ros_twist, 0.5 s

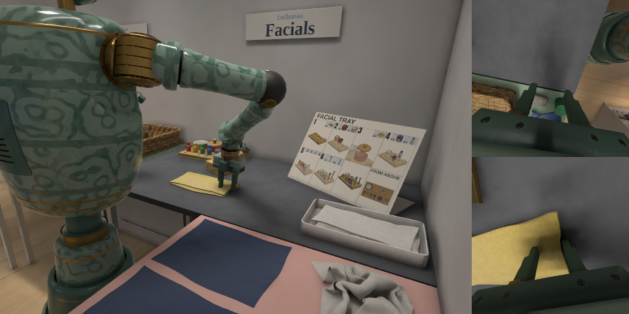R 409 -248 16, 0 9 -100, -1 -100 -9, 44. L 341 188 192, 1 1 -100, -100 1 -1, 49. Base. Camera -417 -748 448, 83 47 -31, 49 -87 1

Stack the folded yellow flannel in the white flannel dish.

right_twist: {linear: {x: 0.000, y: 0.008, z: 0.001}, angular: {x: 0.04, y: 0.00, z: 0.00}}
right_gripper: {position: 0.035}
left_twist: {linear: {x: 0.000, y: 0.000, z: 0.000}, angular: {x: 0.00, y: 0.00, z: 0.00}}
left_gripper: {position: 0.049}
cmd_vel: {linear: {x: 0.000, y: 0.000}, angular: {z: 0.000}}
